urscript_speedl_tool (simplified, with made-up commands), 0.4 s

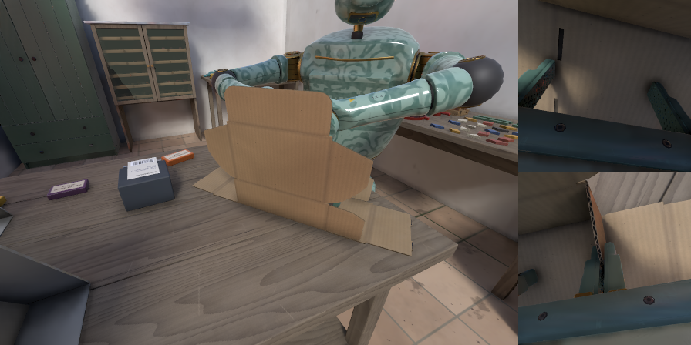R -35 320 548, -22 89 -41, -88 -1 47, 2. L 123 349 475, -5 99 -9, -87 0 49, 110. Base. Camera 365, -1 48 88, 100 1 0

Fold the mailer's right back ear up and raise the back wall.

right: speedl(in_tool([-0.013, 0.004, -0.004, 0.00, 0.33, 0.04]), a=5)
right: rq_move(255)
left: speedl(in_tool([0.000, 0.000, 0.000, 0.00, 0.00, 0.00]), a=5)
left: rq_move(0)
set_base([0.000, 0.000, 0.000])
